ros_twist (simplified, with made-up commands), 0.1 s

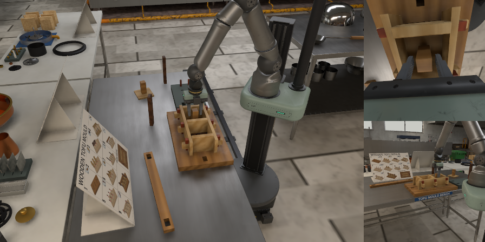R 337 -263 115, 0 0 -100, -59 81 0, 46. Base. Camera 1421 211 969, -71 -36 -61, -45 90 -1

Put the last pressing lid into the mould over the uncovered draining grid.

twist: {linear: {x: -0.001, y: 0.001, z: 0.109}, angular: {x: 0.00, y: 0.00, z: 0.00}}
gripper: {position: 0.046}
cmd_vel: {linear: {x: 0.000, y: 0.000}, angular: {z: 0.00}}
